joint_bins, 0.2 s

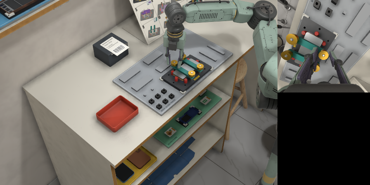R joints 54 102 -75 110 106 -100 -59, 671 20 927, 0 0 -100, 88 47 0, 35. Torso joints 603. Base. Camera -127 984 2080, 50 -46 -73, -72 -69 -5

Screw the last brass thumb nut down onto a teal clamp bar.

128 129 127 128 129 129 49 75 128 128 128 128
